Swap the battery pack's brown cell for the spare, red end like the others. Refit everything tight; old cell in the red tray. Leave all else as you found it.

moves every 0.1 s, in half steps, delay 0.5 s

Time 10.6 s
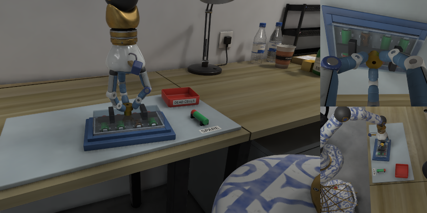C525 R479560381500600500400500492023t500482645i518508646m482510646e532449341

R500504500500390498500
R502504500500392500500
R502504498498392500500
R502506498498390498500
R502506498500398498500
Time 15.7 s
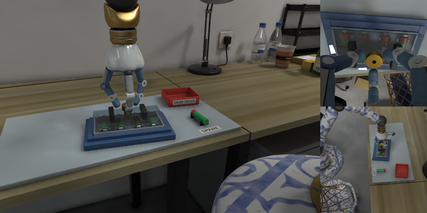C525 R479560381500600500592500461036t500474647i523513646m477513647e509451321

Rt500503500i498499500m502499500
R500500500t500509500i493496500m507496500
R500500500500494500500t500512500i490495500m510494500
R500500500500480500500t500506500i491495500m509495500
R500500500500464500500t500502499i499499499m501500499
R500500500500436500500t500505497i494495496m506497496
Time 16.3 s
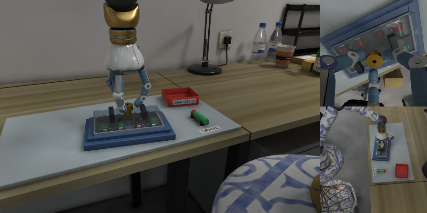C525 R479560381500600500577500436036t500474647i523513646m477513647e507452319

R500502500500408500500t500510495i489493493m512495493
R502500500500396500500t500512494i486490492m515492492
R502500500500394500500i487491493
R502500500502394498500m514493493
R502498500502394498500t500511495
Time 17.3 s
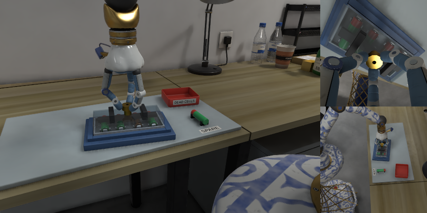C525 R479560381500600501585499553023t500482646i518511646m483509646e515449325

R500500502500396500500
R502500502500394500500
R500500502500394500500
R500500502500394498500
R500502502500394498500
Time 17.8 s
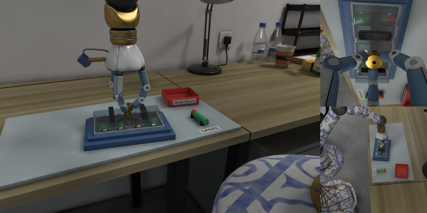C525 R479560381500600500504500600023t500481646i517510646m482509646e520448331

R500502502498394498500
R500502500498394500500e527506527
R500502500500396500500
R500502500500394500500
R500502500500394498500
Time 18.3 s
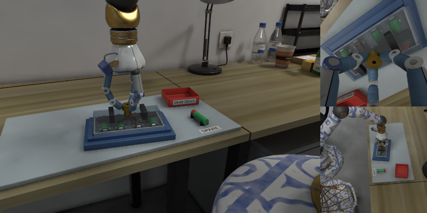C525 R479560381500600501420500560023t500481646i518510646m483509646e526448336

R500502500498394498500
R502502500498394498500
R502504500498394500500
R502504498500394500500i488490493m514494493
R502504498500396500500
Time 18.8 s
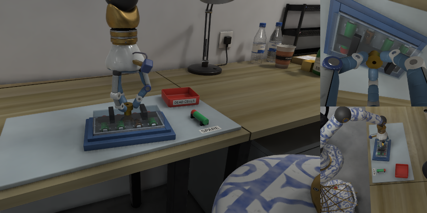C525 R479560381500600500406500467023t500482646i518510646m483509646e532449342

R502504498500396498500
R504504498498394498500
R504504498498394498500
R504504498498402498500
R504504498500436500500
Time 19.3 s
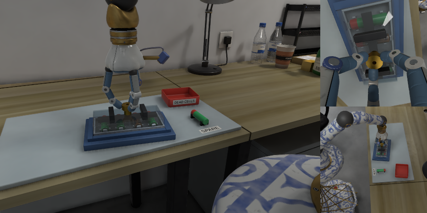C525 R479560381500600500474500403023t500482646i517510646m483509646e538452348

hold
hold
Ri489491494
R500500500500500500500
hold
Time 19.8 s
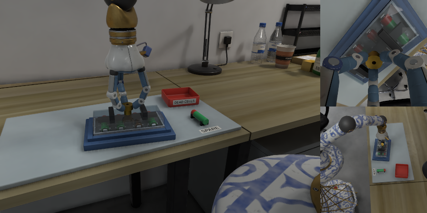C525 R479560381500600500555501417023t500481646i517510646m482509646e543455353

hold
hold
R500500500500500500500
hold
hold
hold
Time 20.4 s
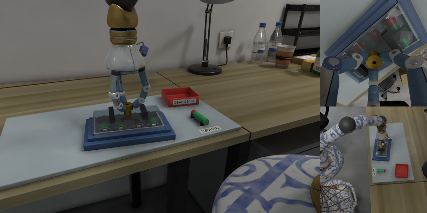C525 R479559381499600501557501418023t500482646i518510646m483510646e543455353

Ri488492494m513493494
R504502500498502498500t500505498i494496498m506497498
R506504501498506498500t500499500i500500501m500500501
R504504500498520498500i501501500m499501500
R504504500500538500500t500499500i502501500m499501500
R502504500500566500500t500499499i502501499m499502499
R502502500500592500500t500497500i503502500m498502500
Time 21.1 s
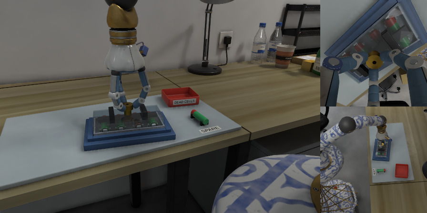C525 R479559381499600500557501418023t500481646i518510646m483510646e543455353

R500500500502604500500t500494500i503502500m496503500
R500498500502606500500t500494500m495503500
R500498500500606500500t500497500m497501500
R500498500500606502500m499500500
R498498500500606502500
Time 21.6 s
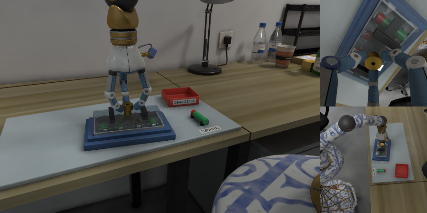C525 R479560381500600500514500401029t500478646i520511646m480512646e540454350

R498498500500606500500
R500500500500606500500
R500500500500606500500
R500498500500606500500
R500498500502606500500
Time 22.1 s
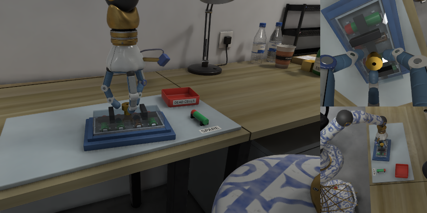C525 R479560381500600500426499433037t500473646i522513646m476514646e535450344

R500498500502606500500
R500500500500604502500
R500500500500604502500
R500498500500606500500
R498498498500606500500
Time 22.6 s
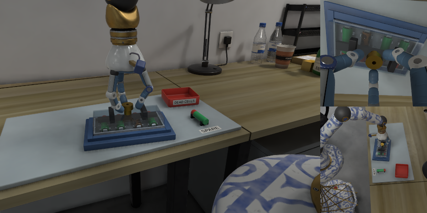C525 R479560381500600500403500524037t500473646i522513646m476513646e528448339

R498500500500606502500
R500500500500606502500
R500498500500606500500
R500498498500606500500
R500500500500606500500
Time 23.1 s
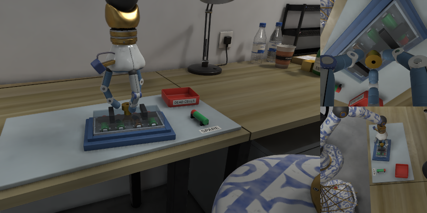C525 R479560381500600500465500594037t500473646i522513646m477513646e523448333

R500500500500604500500
R498500500500606500500
R500498500502606502500
R500498500502606502500
R500500498500606500500
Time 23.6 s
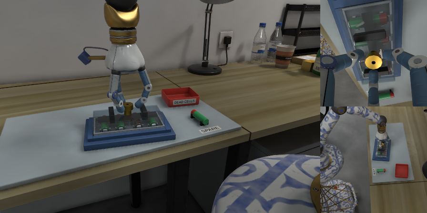C525 R479560381500600500558500582037t500474646i522513646m477513646e517448328

R500500498498606500500
R500500500500606500500
R500498500500598502500
R498500500500562500500
hold
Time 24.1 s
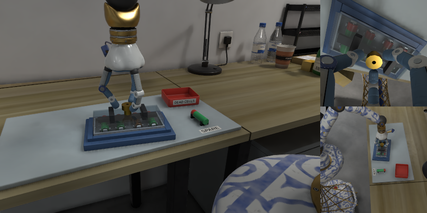C525 R479560381500600500600500498037t500473646i522513646m477513646e511450322

hold
hold
Rt500503500i499499500m502499500
R500500500500496500500t500508500i494497500m507496500
R502500500500482500500t500512500i491495500m510494500
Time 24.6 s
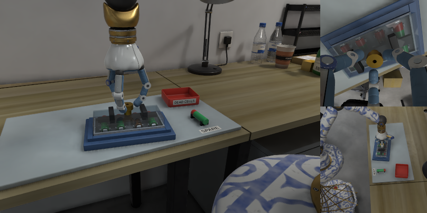C525 R479560381500600500577500436037t500474646i522513646m477513646e506452319

R502500500500462500500t500507500i491495500m510495500
R500500500500434500500t500500499i498499499m501500499
R500500500500408500500t500503496i494496495m505498495
R500500500500396500500t500508495i490493493m509495493
R502500500500394500500m510495494
R502498500500394500500
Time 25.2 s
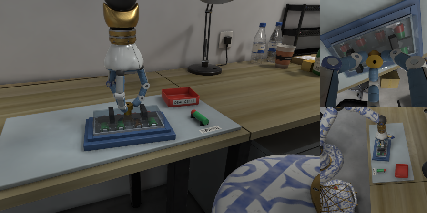C525 R479560381500600500585500448025t500481648i518511647m482510647e507452319

R502498500500394500500
R500498502500394498500
R500498502500394498500
R500498502500394500500
R502498502500394500500
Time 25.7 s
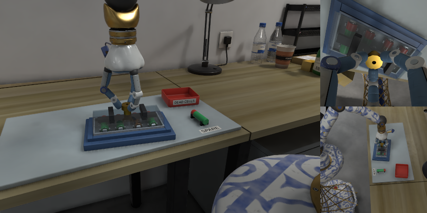C525 R479560381500600500594500535024t500481645i518511645m483509645e513449324

R502500502500394500500
R500500500500394500500
R500498502500394500500
R500500502500394498500
R502500502500394498500
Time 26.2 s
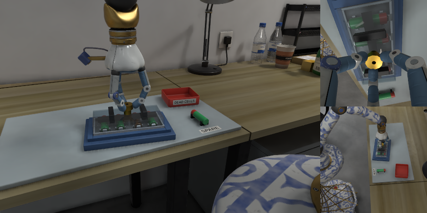C525 R479560381500600500524500597024t500481646i518510645m482509645e519448330

R502500500500394500500
R502500500498394500500
R500500500500394498500
R500500500500396498500i491493495m509496496
R500500500500394500500
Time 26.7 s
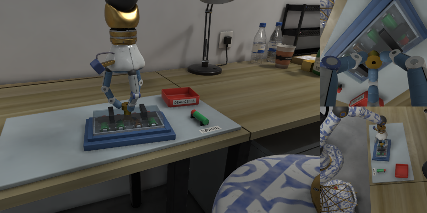C525 R479560381500600500433500574024t500481646i518510645m483509645e525448335

R502502500498394500500
R502502500500394498500
R500500500500394498500e525510525
R502502500500394500500
R502502500498394500500
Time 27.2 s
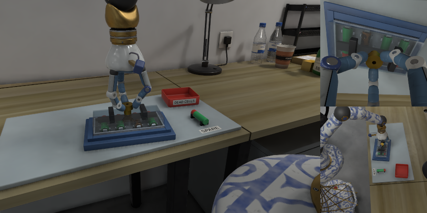C525 R479560381500600500401500486024t500481646i518510645m483510645e530449340

R502502498498394498500
R502502500500394498500
R502502500500394500500
R504502498498394500500
R504502498498402500500
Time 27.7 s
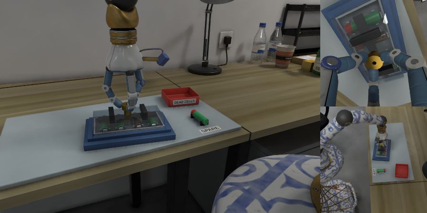C525 R479560381500600500456500410024t500481645i518510645m483510645e537451347

R504502500500436500500
hold
hold
hold
R500500500500500500500
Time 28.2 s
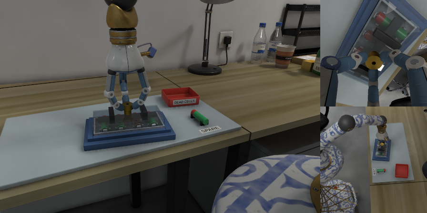C525 R479560381500600500547500412024t500481645i517510645m482509645e542455352

hold
hold
R502500500
R500500500500500500500
hold
Rt500508496i492492496m509495496
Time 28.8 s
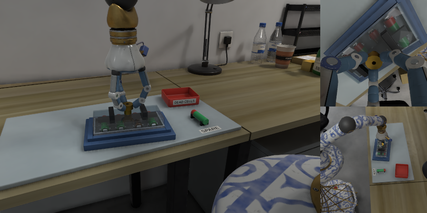C525 R479559381499600500557501418024t500481645i517510645m482510645e543455353

hold
Rt500505497i494495497m506496497
R502502500500502498500t500501499i498499499m502499499
R504502500498508498500t500499500i500501500m499500500
R504502500498522500500t500499500i501501500m499501500
R504502500500540500500t500499500i502501500m498501500
R502502500502568500500t500498500i502501500m498502500
R500500500500594500500i501501500
R500498500500604500500
